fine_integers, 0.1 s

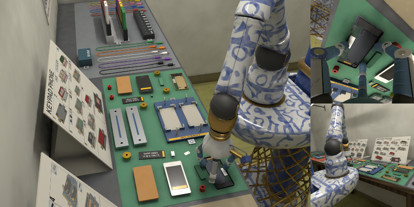R 348 250 19, 0 -1 -100, 100 4 0, 59, tips 0 -40 146, 31 19 146, -31 19 146. Base. Camera 662 822 768, -18 -77 -62, -97 23 -1
34766,25021,1911,21708,22599,-137,5909,0,-4006,14632,3078,1927,14570,-3070,1930,14571,0,0,0

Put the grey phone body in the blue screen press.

34771,25034,2195,21709,22599,-133,4411,0,-3534,14526,2945,1672,14504,-2922,1670,14504,2,9,2
